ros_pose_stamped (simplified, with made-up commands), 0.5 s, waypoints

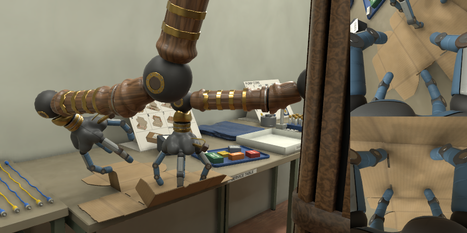R 492 -34 21, 1 1 -100, 70 71 1, 121, tips 0 -70 178, 71 0 179, 0 70 180, -69 0 179. L 615 141 126, -5 -75 -66, -100 7 0, 119, tips 0 70 179, 70 0 179, 0 -69 179, -57 0 178. Base. Camera -329 709 442, 74 -65 -17, -66 -75 0
right_pose: {position: {x: 0.4920, y: -0.0341, z: 0.0211}, orientation: {x: 0.378, y: 0.926, z: 0.004, w: 0.002}}
right_gripper: {position: 0.1209}
right_thumb: {thumb_x: 0.0000, thumb_y: -0.0704, thumb_z: 0.1783}
right_index: {index_x: 0.0705, index_y: -0.0005, index_z: 0.1789}
right_middle: {middle_x: 0.0001, middle_y: 0.0702, middle_z: 0.1795}
right_ring: {ring_x: -0.0694, ring_y: -0.0002, ring_z: 0.1789}
left_pose: {position: {x: 0.6147, y: 0.1406, z: 0.1260}, orientation: {x: 0.621, y: -0.665, z: 0.281, w: 0.304}}
left_gripper: {position: 0.1193}
left_thumb: {thumb_x: 0.0000, thumb_y: 0.0697, thumb_z: 0.1788}
left_index: {index_x: 0.0696, index_y: 0.0000, index_z: 0.1789}
left_middle: {middle_x: 0.0000, middle_y: -0.0692, middle_z: 0.1789}
left_ring: {ring_x: -0.0570, ring_y: -0.0003, ring_z: 0.1779}
base: {forward: 0.0000, left: 0.0000, turn_left: 0.000}

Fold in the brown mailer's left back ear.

right_pose: {position: {x: 0.4904, y: -0.0332, z: 0.0038}, orientation: {x: 0.380, y: 0.925, z: 0.002, w: 0.000}}
right_gripper: {position: 0.1218}
right_thumb: {thumb_x: 0.0000, thumb_y: -0.0694, thumb_z: 0.1793}
right_index: {index_x: 0.0667, index_y: 0.0099, index_z: 0.1798}
right_middle: {middle_x: 0.0009, middle_y: 0.0720, middle_z: 0.1795}
right_ring: {ring_x: -0.0693, ring_y: 0.0061, ring_z: 0.1799}
left_pose: {position: {x: 0.6086, y: 0.0748, z: 0.1118}, orientation: {x: 0.593, y: -0.685, z: 0.277, w: 0.319}}
left_gripper: {position: 0.1194}
left_thumb: {thumb_x: 0.0000, thumb_y: 0.0698, thumb_z: 0.1789}
left_index: {index_x: 0.0695, index_y: 0.0000, index_z: 0.1790}
left_middle: {middle_x: 0.0000, middle_y: -0.0695, middle_z: 0.1789}
left_ring: {ring_x: -0.0747, ring_y: 0.0008, ring_z: 0.1792}
base: {forward: 0.0002, left: 0.0001, turn_left: 0.001}
